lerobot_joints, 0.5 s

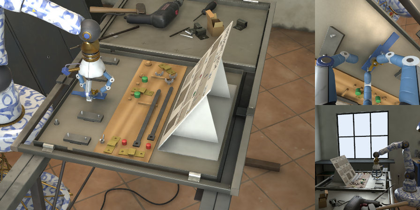R joints 34 4 40 111 -3 66 -88, 423 25 933, 0 0 -100, -10 99 0, 48, tips 0 -32 132, 27 16 132, -28 17 133. Torso joints 393. Base. Camera 1014 -1362 2024, -20 77 -61, 97 26 1
{"j1.pos": 34.3, "j2.pos": 4.3, "j3.pos": 40.4, "j4.pos": 111.4, "j5.pos": -3.3, "j6.pos": 65.6, "j7.pos": -88.4, "grip.pos": 33, "thumb_x.pos": 0.0, "thumb_y.pos": -31.7, "thumb_z.pos": 132.4, "index_x.pos": 27.3, "index_y.pos": 15.7, "index_z.pos": 132.3, "middle_x.pos": -27.5, "middle_y.pos": 16.6, "middle_z.pos": 132.7, "t1.pos": 392.7, "forward.pos": 0.0, "left.pos": 0.0, "turn_left.pos": 0.0}

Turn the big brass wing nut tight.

{"j1.pos": 32.2, "j2.pos": -0.1, "j3.pos": 41.4, "j4.pos": 115.4, "j5.pos": -0.3, "j6.pos": 64.8, "j7.pos": -86.4, "grip.pos": 33, "thumb_x.pos": 0.0, "thumb_y.pos": -31.6, "thumb_z.pos": 133.1, "index_x.pos": 27.0, "index_y.pos": 15.8, "index_z.pos": 132.4, "middle_x.pos": -27.8, "middle_y.pos": 15.9, "middle_z.pos": 132.5, "t1.pos": 392.7, "forward.pos": 0.0, "left.pos": -0.1, "turn_left.pos": 0.0}
